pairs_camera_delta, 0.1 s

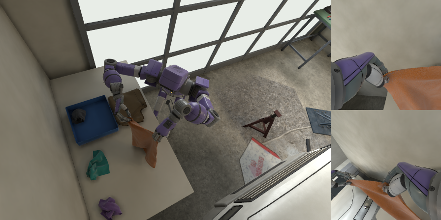R -218 48 1140, 77 63 3, -55 69 -46, 0, tips 15 46 121, 22 60 126, 3 57 125, -13 53 122. L -52 144 1020, -40 61 68, 51 -47 72, 0, tips 14 -43 122, 20 -56 125, 4 -56 124, -13 -52 122. Base. Camera 1469, 15 -46 -87

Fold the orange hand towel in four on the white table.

R: position x=+0 y=+0 z=+0 thumb thumb_x=+2 thumb_y=+9 thumb_z=-3 index index_x=-2 index_y=-12 index_z=-4 middle middle_x=+1 middle_y=-5 middle_z=-2 ring ring_x=+0 ring_y=+1 ring_z=-1 | L: position x=+0 y=+0 z=+0 grip=+1 thumb thumb_x=+3 thumb_y=-18 thumb_z=-8 index index_x=+0 index_y=+13 index_z=-6 middle middle_x=+0 middle_y=+5 middle_z=-3 ring ring_x=+0 ring_y=-1 ring_z=+0
